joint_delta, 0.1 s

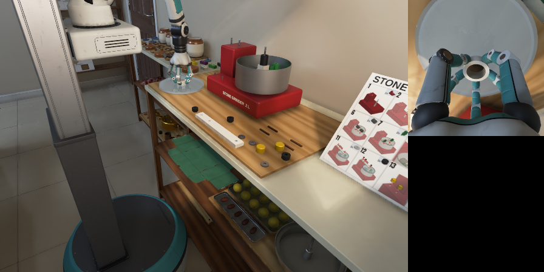R joints -30 53 107 1 20 53, 475 246 881, -1 0 -100, 92 -40 -1, 44, tips 0 -30 145, 29 -9 146, 17 24 146, -18 25 146, -28 -9 146. Torso joints 854. Base. Camera -114 -933 1347, 45 72 -53, 85 -52 0

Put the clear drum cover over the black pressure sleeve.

R500492505500504503485t500522488i467510480m480472480r520474481l531510481 B500500500
